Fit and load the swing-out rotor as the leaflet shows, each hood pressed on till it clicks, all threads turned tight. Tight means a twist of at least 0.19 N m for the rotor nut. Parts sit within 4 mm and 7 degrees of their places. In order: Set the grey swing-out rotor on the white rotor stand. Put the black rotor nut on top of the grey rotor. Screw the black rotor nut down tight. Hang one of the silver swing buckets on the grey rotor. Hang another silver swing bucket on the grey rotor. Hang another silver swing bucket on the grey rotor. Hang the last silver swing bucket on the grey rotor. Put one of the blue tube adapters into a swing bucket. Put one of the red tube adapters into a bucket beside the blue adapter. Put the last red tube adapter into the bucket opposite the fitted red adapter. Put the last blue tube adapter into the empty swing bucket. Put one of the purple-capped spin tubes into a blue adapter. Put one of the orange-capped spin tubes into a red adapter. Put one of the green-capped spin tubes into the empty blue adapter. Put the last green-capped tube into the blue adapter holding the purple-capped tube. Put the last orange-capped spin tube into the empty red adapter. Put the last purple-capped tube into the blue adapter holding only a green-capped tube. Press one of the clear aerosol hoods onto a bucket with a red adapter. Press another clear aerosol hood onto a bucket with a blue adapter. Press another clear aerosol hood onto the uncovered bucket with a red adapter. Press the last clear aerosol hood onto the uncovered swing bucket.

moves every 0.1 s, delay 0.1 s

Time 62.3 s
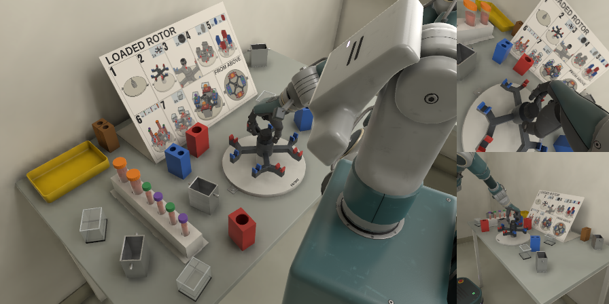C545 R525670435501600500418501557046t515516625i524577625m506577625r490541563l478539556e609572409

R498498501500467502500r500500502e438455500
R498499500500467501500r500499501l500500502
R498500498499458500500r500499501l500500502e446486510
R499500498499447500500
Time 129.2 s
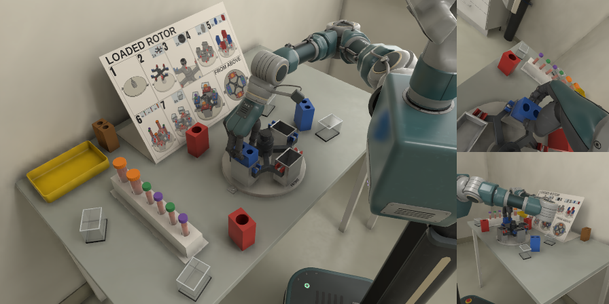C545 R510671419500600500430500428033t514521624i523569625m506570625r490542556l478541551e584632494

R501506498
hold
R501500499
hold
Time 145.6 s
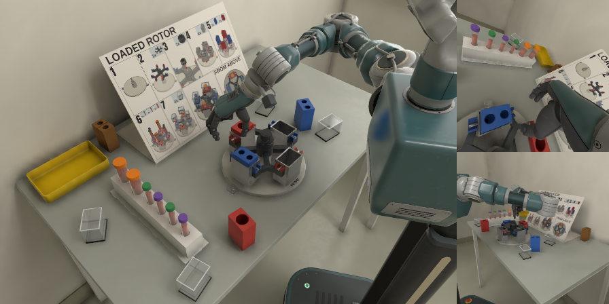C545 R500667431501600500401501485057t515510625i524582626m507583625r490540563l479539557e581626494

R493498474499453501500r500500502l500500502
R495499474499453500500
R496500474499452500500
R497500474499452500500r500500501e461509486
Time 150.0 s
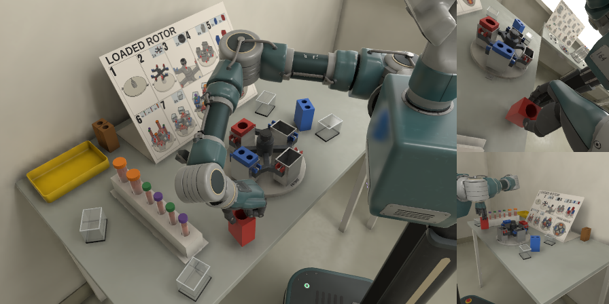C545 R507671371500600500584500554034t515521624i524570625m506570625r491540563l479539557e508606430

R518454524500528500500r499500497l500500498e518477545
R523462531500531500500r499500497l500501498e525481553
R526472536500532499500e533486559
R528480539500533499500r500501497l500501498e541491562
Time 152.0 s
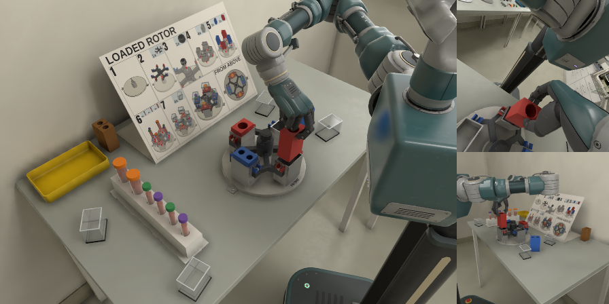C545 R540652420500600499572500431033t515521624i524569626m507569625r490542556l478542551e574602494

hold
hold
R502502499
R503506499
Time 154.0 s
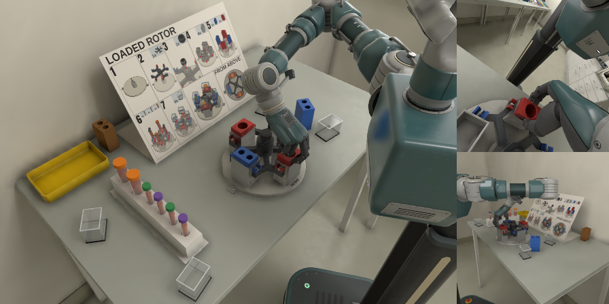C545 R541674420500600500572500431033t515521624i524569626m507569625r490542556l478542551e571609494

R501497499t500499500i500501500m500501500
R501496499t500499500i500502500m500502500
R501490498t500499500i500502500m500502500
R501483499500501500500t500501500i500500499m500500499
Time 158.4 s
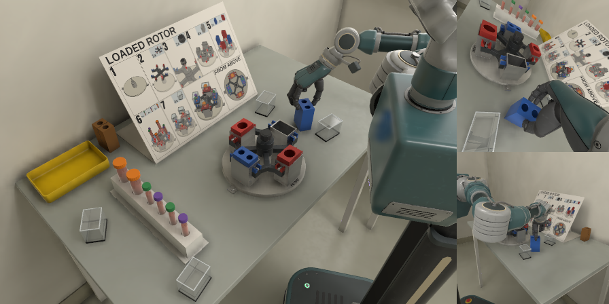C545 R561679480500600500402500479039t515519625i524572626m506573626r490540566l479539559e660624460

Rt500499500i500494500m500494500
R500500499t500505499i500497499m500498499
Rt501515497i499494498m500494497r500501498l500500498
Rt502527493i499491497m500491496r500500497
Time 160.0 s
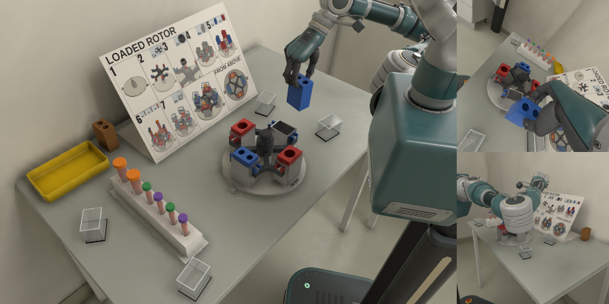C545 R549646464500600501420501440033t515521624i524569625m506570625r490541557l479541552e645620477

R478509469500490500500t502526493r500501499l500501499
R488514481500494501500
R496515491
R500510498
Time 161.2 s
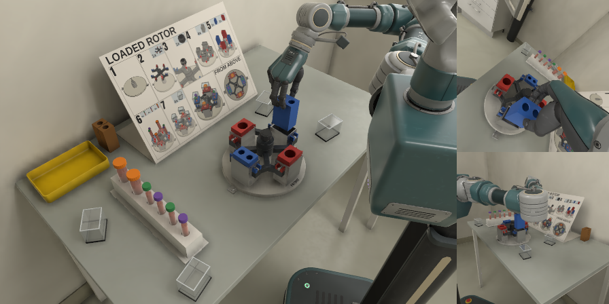C545 R539652451500600500431500428033t515521624i524569625m506570625r490542556l478542551e633616485

hold
hold
hold
hold
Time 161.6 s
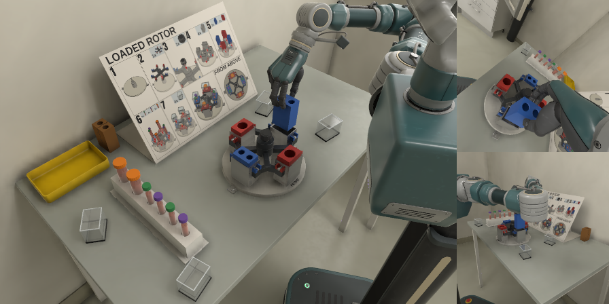C545 R539652451500600500431500428033t515521624i524569625m506570625r490542556l478542551e633616485

R501503499
R502507499
R502509499
R501510499500499500500t501526493i499487497r500501500
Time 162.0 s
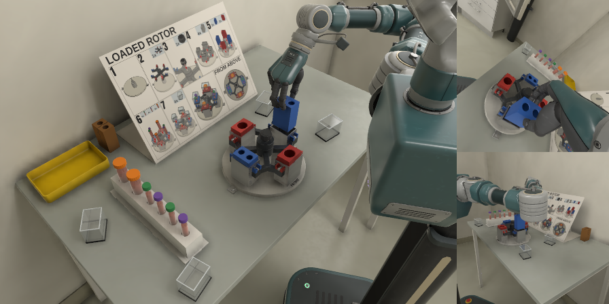C545 R540654451500600500431500428033t515521624i524569625m506570625r490542556l478542551e634616485

R500512499
R500514499
R500520499
R500526498e501500499
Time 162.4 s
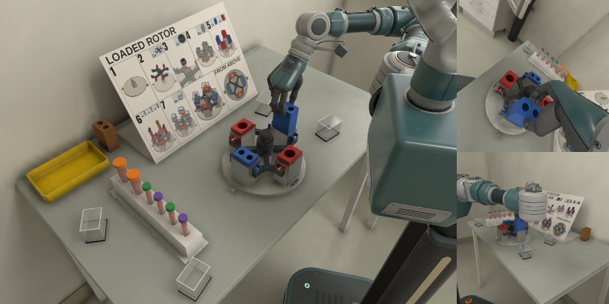C545 R540659451500600500431500427033t515521624i524569625m506570625r490543556l478542551e634615485

R500527499e500500500
R500525499e500500500
R500519499
R500512499
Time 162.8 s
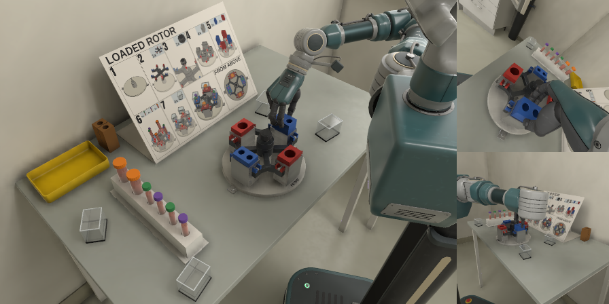C545 R540671451500600500431500427033t515521624i524569625m506570625r490543556l478542551e634615485

R501506499
hold
hold
hold
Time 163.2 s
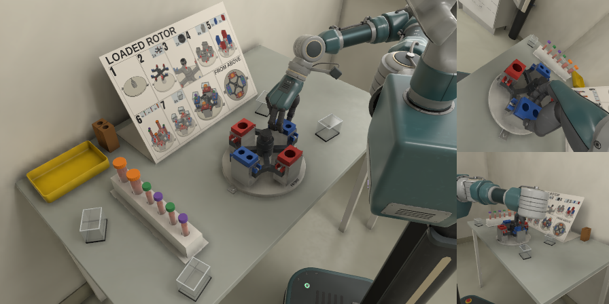C545 R540674451500600500431500427033t515521624i524570625m506570625r490543556l478542551e633614485

hold
hold
hold
hold
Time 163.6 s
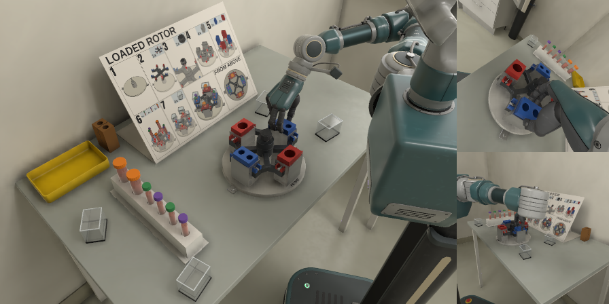C545 R540674451500600500431500427033t515521624i524570625m506570625r490543556l478542551e634614485

hold
hold
hold
hold
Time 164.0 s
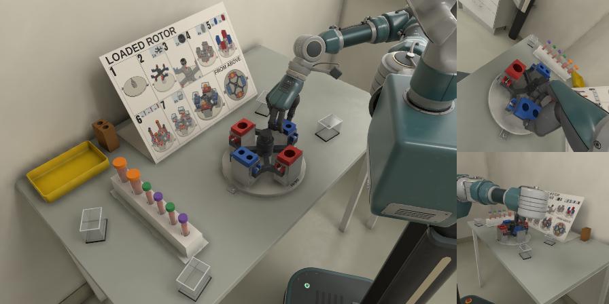C545 R540674451500600500431500427033t515521624i524570625m506570625r490543556l478542551e634614485

hold
hold
hold
hold
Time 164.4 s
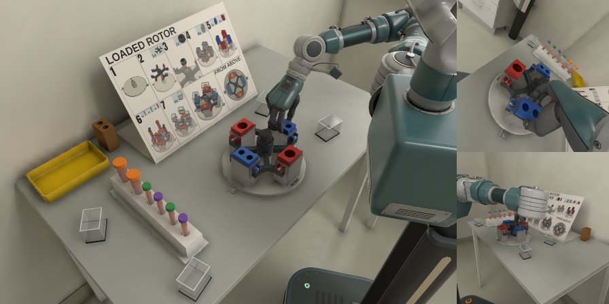C545 R540674451500600500431500427033t515521624i524570625m506570625r490543556l478542551e634614485

hold
hold
hold
Rt503526492i498486496
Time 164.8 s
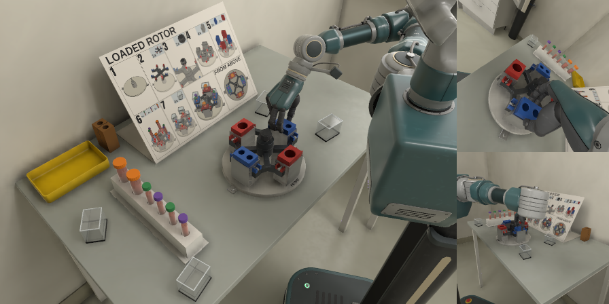C545 R540674451500600500431500427033t515521624i524570625m506570625r490543556l478542551e634614485

hold
hold
hold
hold
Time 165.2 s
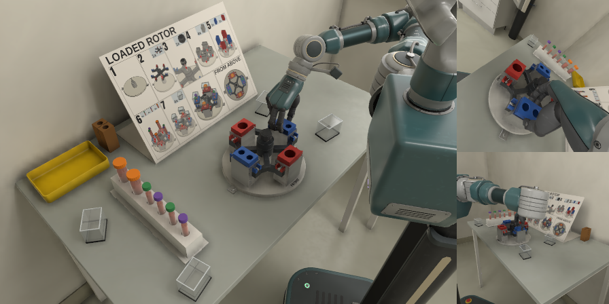C545 R540674451500600500431500427033t515522624i524570625m506570625r490543556l478542551e634614485

hold
hold
hold
hold
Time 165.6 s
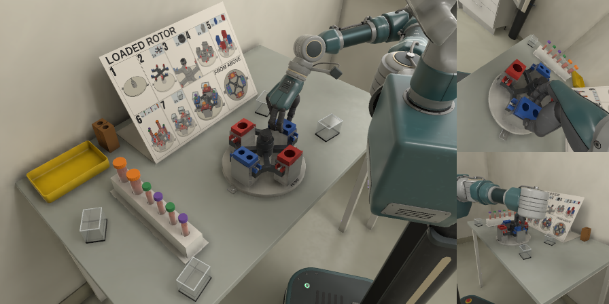C545 R540674451500600500431500427033t515522624i524570625m506570625r490543556l478542551e634614485

hold
hold
hold
hold
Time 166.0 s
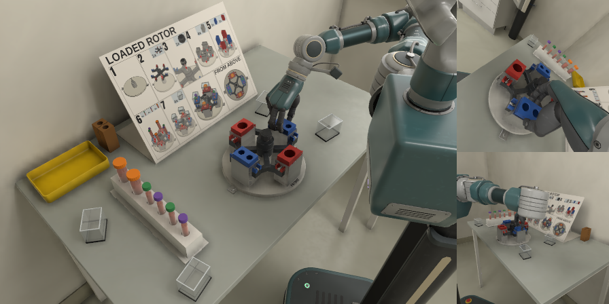C545 R540674451500600500431500427033t515522624i524570625m506570625r490543556l478542551e634614485

hold
hold
hold
hold
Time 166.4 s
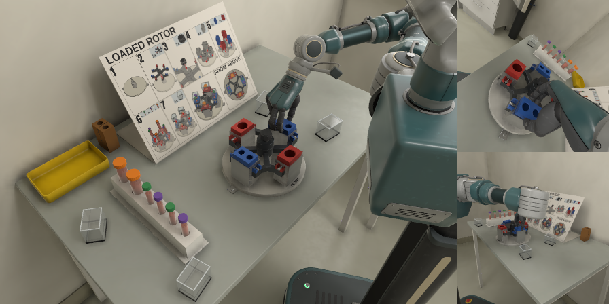C545 R540674451500600500431500427033t515522624i524570625m506570625r490543556l478542551e634614485

hold
hold
Rt501518496i499490498m500491497
R500499499t500505499i500497499m500497499
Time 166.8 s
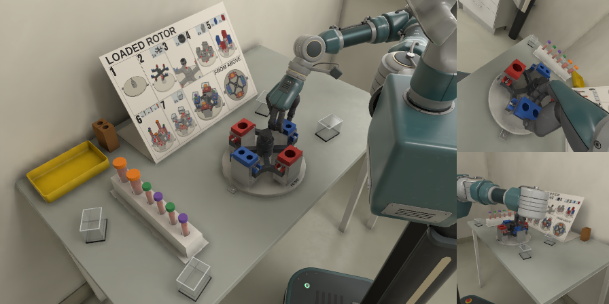C545 R540674451500600500431500427033t515522624i524570625m506570625r490543556l478542551e634614485

R500498499t500499500i500501500m500501500
R500496499t500499500i500501500m500501500
R500489499t500499500i500502500m500502500
R498480497i500501500m500501500
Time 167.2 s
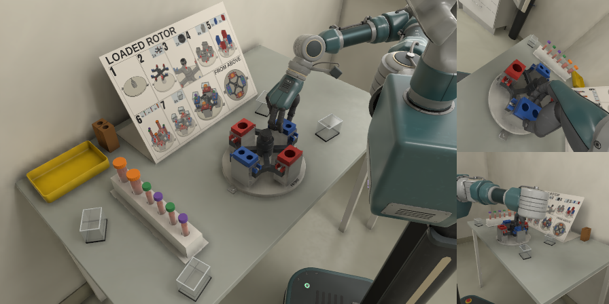C545 R540674451500600500431500427037t515519624i524571626m506571626r490543556l478542551e634614485

R490471490
R479467481500498499500t500501500r500500503l500499501
R464474470500497499500r500500504l501498505
R453483461500497500500t500502500r500499503l500498504
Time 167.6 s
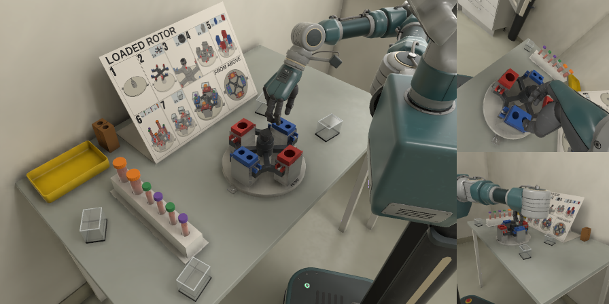C545 R534661446500600500432500426038t515519624i524572626m506572626r490543557l478541551e621613491

R448492457500496500500r500498506l501498506
R447497455500495500500r500499504l500499504e418488510
R447500455500495501500l501499504e417487501
R448500455500495501500r500500502e420487492
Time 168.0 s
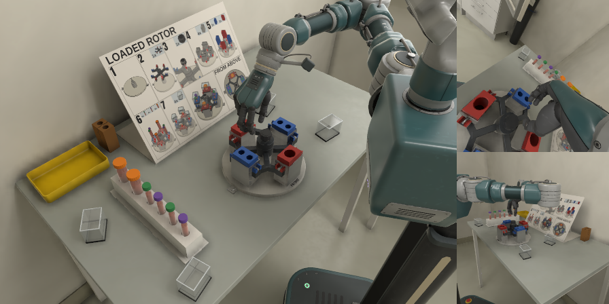C545 R514658430501600500437501423036t515521624i524572626m506572626r490541563l479539557e594610496

R448501455499495501500e425491485
R448501456500495501500
R448501457500496501500r500499501
R448501456500496501500
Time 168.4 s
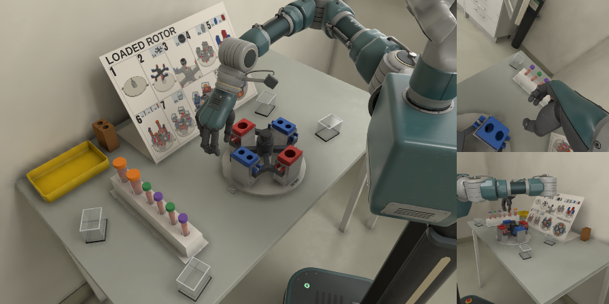C545 R489658409501600500443501418036t515521624i524572626m506572626r490541565l479539559e553605487

R448503456500496501500e442501463
R449504458500496501500e448501460
R454505463500497501500e457505462
R462506470500498501500e467506466
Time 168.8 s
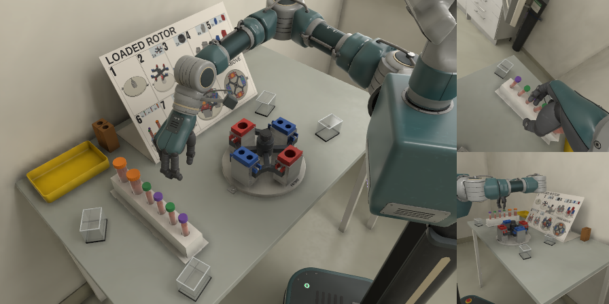C545 R469659393501600500448501415036t515521624i524572626m506572626r490540566l479539559e535605475

R475508480
R487509490
R495504496
hold
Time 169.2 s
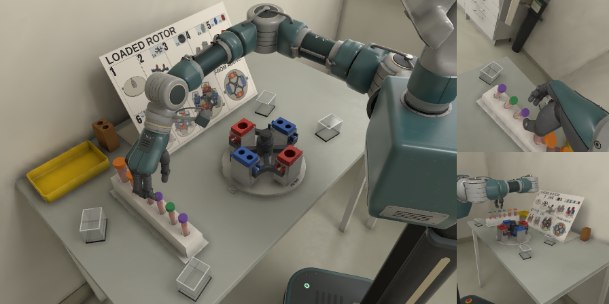C545 R457662383501600500450501414036t515521624i524572626m506572626r490540566l479539559e525607464

hold
hold
R500500499
hold
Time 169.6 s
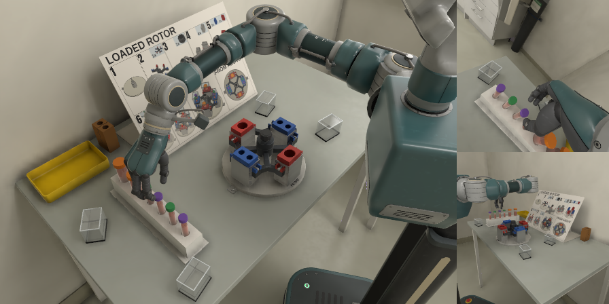C545 R457663383500600500449500414036t515521624i524572626m506572626r490540566l479539559e524608464

hold
hold
hold
hold
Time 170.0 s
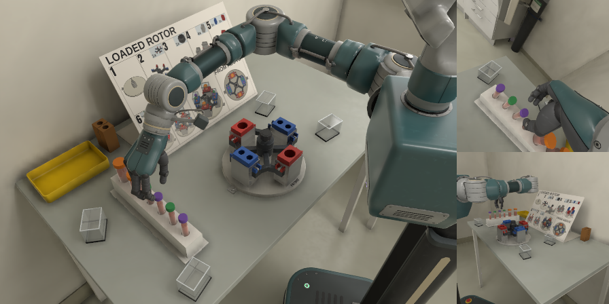C545 R457663383500600500449500414036t515521624i524572626m506572626r490540566l479539559e524608463

R502500499
hold
hold
hold
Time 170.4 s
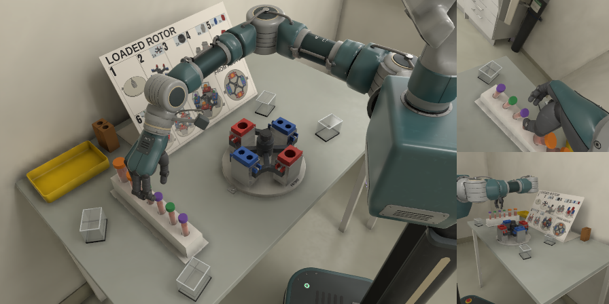C545 R457663383500600500449500414036t515521624i524572626m506572626r490540566l479539559e524608464

hold
R501503499
R501508499t500503500i500496500m500496500
R501513499t500505500i500494500m500494500
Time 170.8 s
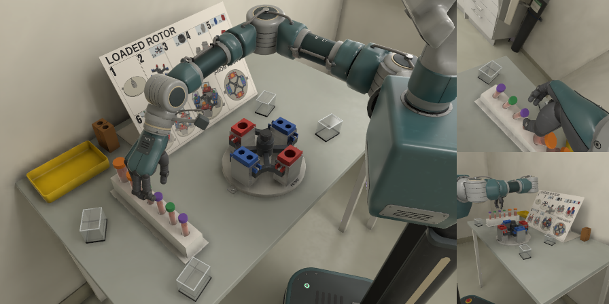C545 R457664383500600500449500414036t515521624i524572626m506572626r490540566l479539559e524609464

R500516499t500505500i500494500
R500514499t500504500i500494500m500494500
R501510499t500504500i500494500m500494500
R501504499t500504500i500494500m500494500
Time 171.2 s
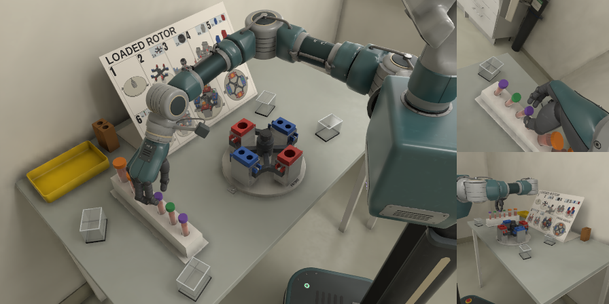C545 R457669383500600500449500414025t515526624i524566626m506566626r490540566l479539559e524611464

Rt500504500i500494500m500494500
Rt500504500i500494500m500494500
Rt500501499i499498499m500498499
R501500499t500507498i499497498m500498498
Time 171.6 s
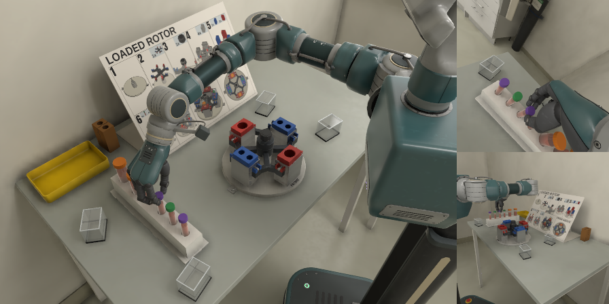C545 R457670383500600500449500414016t515528625i524559626m506560626r490540566l479539559e524612464

Rt501512497i499496498m500496497r500500497l500501498
Rt501513497l501500497
R501499499i499495499m500495498l501500497
R501492499i499494498m499494498r500500497l501500497
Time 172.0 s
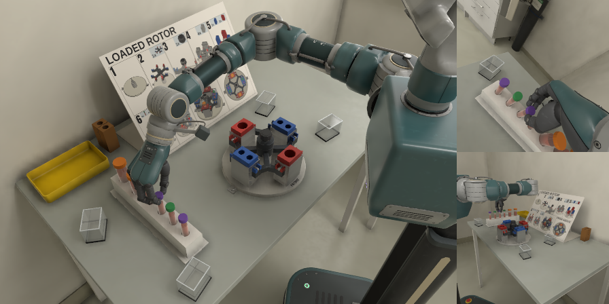C545 R457670383500600500449500414015t515530624i524559625m507560625r490540563l479539557e524612464

R501483499
R501473499r500500497l500500498
R501465499500499500500r500500497l500500498e501483500
R503459501e503481502
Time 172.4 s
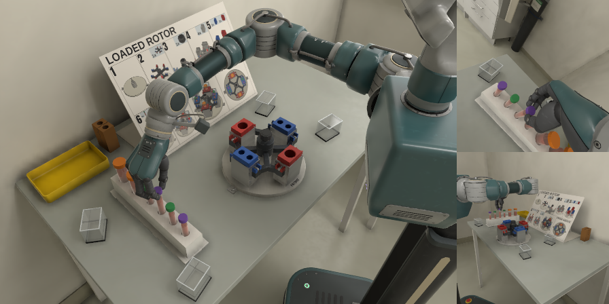C545 R457664383500600500449500414014t515530624i524559625m506560626r491540560l479539555e525609464

R507457504e507481506
R520458513r499501498l500501499e516480515
R533462524e528484527
R543470533e538490535
